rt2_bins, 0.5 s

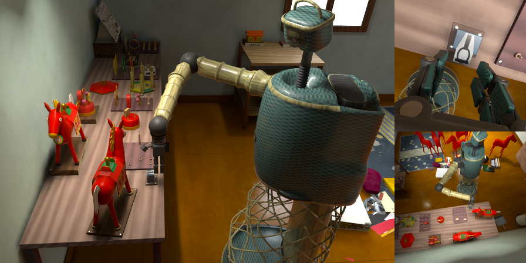R 636 -14 80, 0 0 -100, 16 -99 0, 50. Base. Camera 408 1312 1153, 3 -84 -54, -100 -7 4

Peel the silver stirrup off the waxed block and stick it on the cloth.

0 128 128 114 128 128 128 140 128 128 128
